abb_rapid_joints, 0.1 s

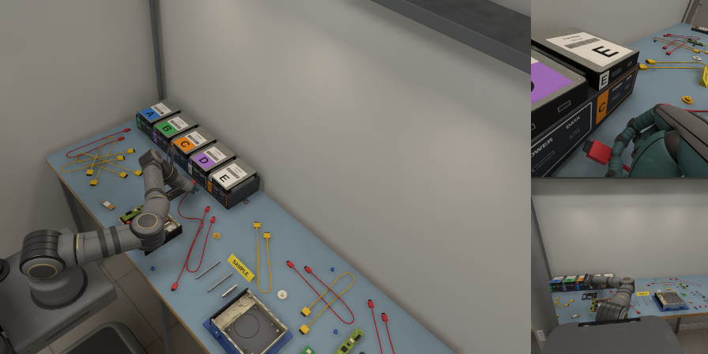R joints 29 93 86 91 48 -93 -25, 603 101 32, 49 23 -84, 18 -97 -16, 0, tips 13 30 90, 17 40 92, 5 37 55. Torso joints 568. Base. Camera -23 -762 1203, 54 45 -72, 71 -70 10
MoveAbsJ [29.2,92.5,85.6,90.7,48.4,-93.2,-25.3], vmax, fine, tool0;
g_MoveTo 0.0;
Set_thumb [13.2,29.7,90.2];
Set_index [17.2,40.0,91.8];
Set_middle [5.3,37.2,54.6];
Set_torso [568.3];
Set_base [0.0,0.0,0.0];

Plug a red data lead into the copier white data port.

MoveAbsJ [32.5,92.2,85.2,93.2,48.4,-92.5,-25.8], vmax, fine, tool0;
g_MoveTo 0.1;
Set_thumb [14.8,32.7,89.0];
Set_index [17.8,35.4,88.6];
Set_middle [5.2,37.2,54.5];
Set_base [2.0,11.0,0.0];
